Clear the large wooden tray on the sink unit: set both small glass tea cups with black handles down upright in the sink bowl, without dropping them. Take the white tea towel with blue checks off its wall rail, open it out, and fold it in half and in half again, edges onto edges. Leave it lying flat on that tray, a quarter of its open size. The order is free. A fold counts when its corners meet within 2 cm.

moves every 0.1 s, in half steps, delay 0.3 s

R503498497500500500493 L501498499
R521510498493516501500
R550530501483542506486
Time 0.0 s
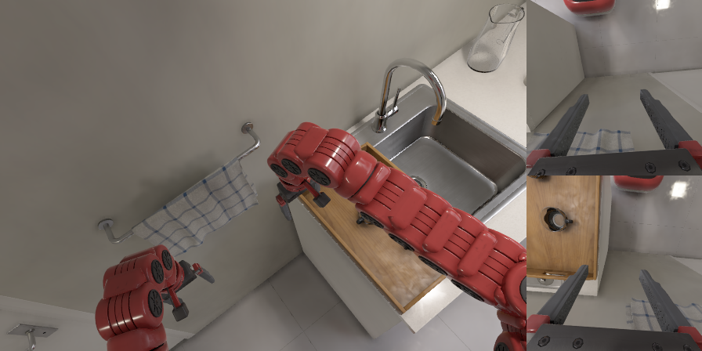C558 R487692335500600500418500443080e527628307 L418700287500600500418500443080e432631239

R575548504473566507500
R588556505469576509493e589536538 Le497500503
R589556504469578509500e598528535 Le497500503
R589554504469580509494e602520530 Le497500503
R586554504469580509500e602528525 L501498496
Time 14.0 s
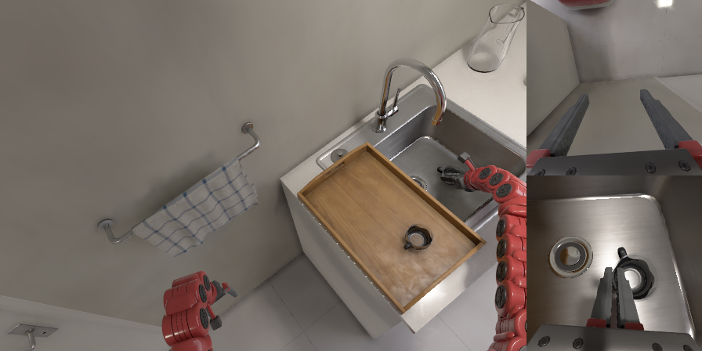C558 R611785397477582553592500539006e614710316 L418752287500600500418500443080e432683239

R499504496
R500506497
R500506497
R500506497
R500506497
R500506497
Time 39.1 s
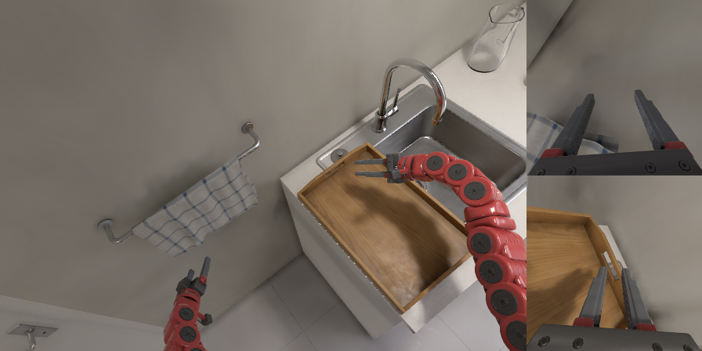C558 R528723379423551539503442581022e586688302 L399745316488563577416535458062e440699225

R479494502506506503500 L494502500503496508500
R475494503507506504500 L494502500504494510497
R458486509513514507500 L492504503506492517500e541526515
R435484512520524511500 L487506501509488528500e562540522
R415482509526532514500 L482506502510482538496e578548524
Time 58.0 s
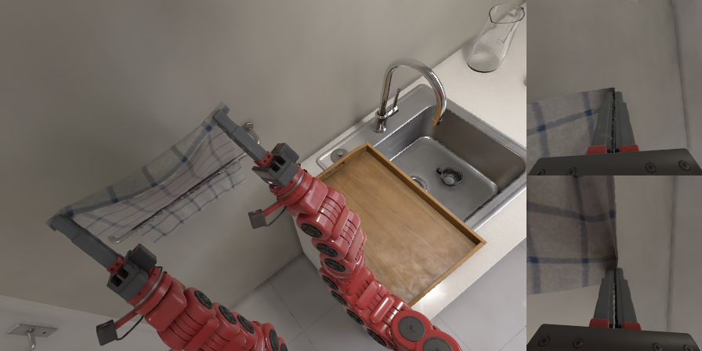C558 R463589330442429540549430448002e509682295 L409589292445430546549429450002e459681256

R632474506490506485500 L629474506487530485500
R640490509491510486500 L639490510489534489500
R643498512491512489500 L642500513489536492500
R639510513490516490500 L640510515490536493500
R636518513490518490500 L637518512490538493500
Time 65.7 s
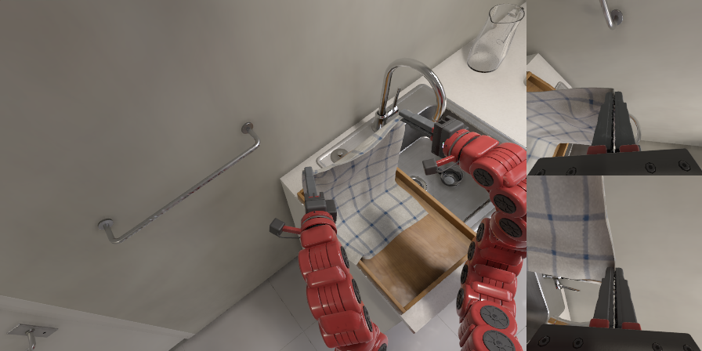C558 R550666381450527582492404527002e594692308 L493666348492530595506405530002e512686258

R458584568487508507500 L455584568496498513500
R459576564490508507500 L458578563496498513500
R472554543494506506500 L469556543499498510500
R486522520497504503500
hold
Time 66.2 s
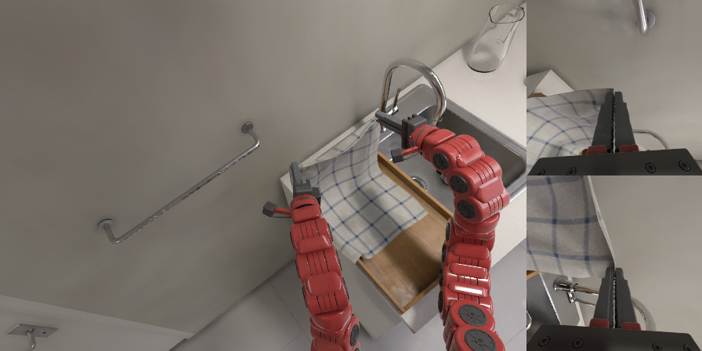C558 R541685396452536580495408538002e582700313 L483685363485535593514408537002e500695264

R501494496
hold
hold
R499496499
hold
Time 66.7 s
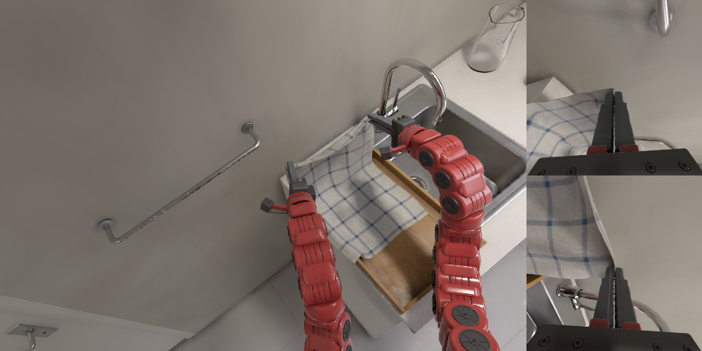C558 R538690401453536580497408540002e577703314 L480690367483535592516409537002e496698266

R499494499 L499496496
hold
hold
hold
hold
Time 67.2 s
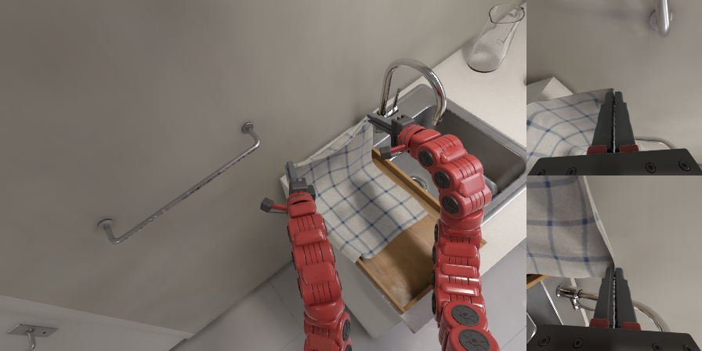C558 R538690401453537580497408540002e576703314 L480690367483535592516409537002e496698266

hold
hold
hold
R500498497
hold
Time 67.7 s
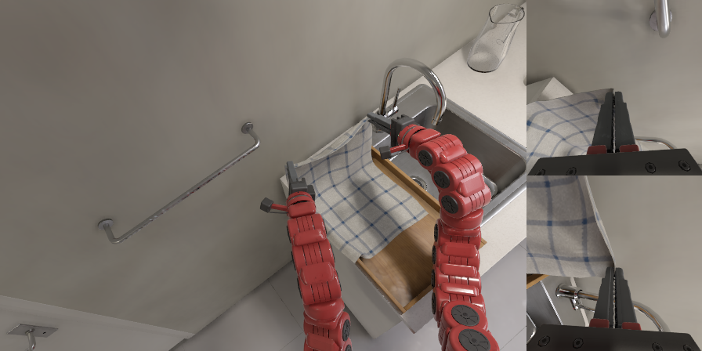C558 R538690401453536580497408540002e576703315 L480690367483535592516409537002e496698266

R508506483499500499500 L510506482497502497500
R525522457496498496500 L528524455491502494500
R539540435494498492500 L543542430486504492500
R546550422491496489500 L555550419482504490500
R549556422490496487500 L555554416480504489500
R545556423489496486500e548530457 L552556419482504487500e565512457
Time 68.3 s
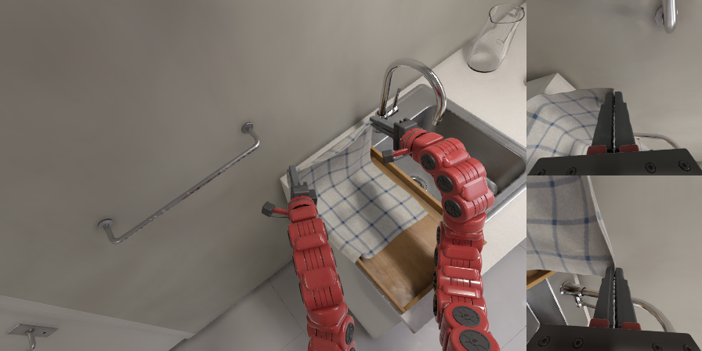C558 R540692399454537580497409541002e578704313 L481692365485536592515409538002e498700265

R545560426490498485500e545532454 L553560420480506486500
R543558428490498485500e551528452 L553556423483508486500
R545560429490500485500e558522447 L553554426484508487500
R543562433489500486500e565516443 L552554430486508489500
R542566437487500487500e565512440 L549550436487506490500
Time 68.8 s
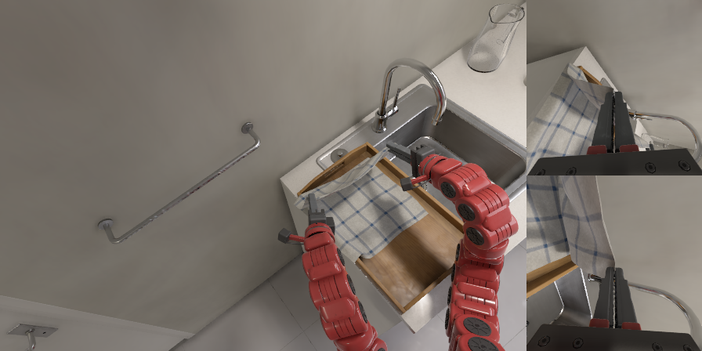C558 R551705381457547577487412546002e588713304 L494705346493549587508414550002e513704255

R541566442489500489500e556514443 L546548442489506492500
R539568446487502490500e551510443 L545548446490506493500
R538570447486502492500e541516447 L544546450490508493500
R538568450484504493500e534514455 L544544453491508494500
R536568452484502493500e534512452 L539542454491506494500
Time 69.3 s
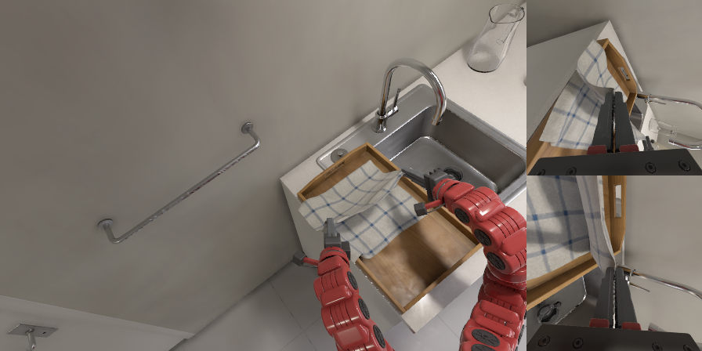C558 R560718369462555574479417551002e601717291 L504716334501556583505417556002e525708245

R534564457484502493500e529506456 L536544457490506496500
R529558462486502494500e522510460 L534546460489506497500
R525554466487504496500 L527544467490506499500
R520550472489504497500 L520544472492504500500
R515546476490504499500 L514542477492504503500
